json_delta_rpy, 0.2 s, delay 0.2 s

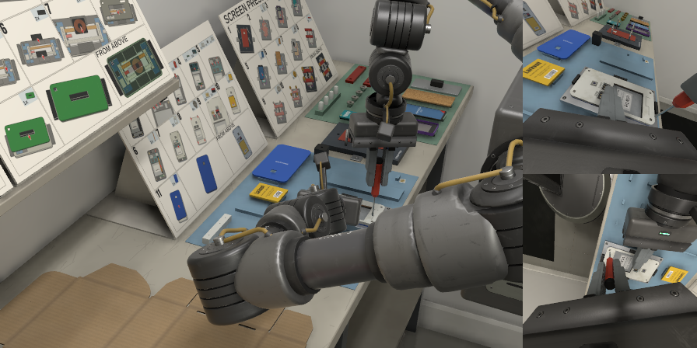R 362 -202 112, 0 0 -100, 85 53 0, 14. L 439 -209 34, 19 -88 -42, -98 -21 0, 0. Base. Camera 17 1048 823, 36 -79 -49, -90 -43 4

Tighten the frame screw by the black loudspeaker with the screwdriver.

{"right": {"position": {"x": -0.6, "y": 0.2, "z": -4.5}, "rotation": {"roll": 0.0, "pitch": 0.0, "yaw": 0.2}, "grip": 0.00}}
